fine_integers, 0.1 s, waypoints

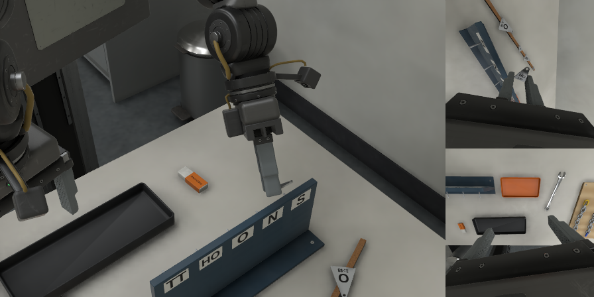R 504 -395 261, -1 0 -100, 0 -100 0, 110. L 637 -107 187, 52 -32 -79, 54 -60 59, 23. Base. Camera 896 -551 750, -44 57 -70, 79 62 1
50352,-39489,26074,-31409,5,100,11000,63673,-10743,18745,23735,9798,5119,2329,0,0,0

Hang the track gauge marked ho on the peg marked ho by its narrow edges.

49977,-39473,26301,-31414,7,9,11000,63313,-10736,19033,23723,9825,5099,1945,-4984,1,-3
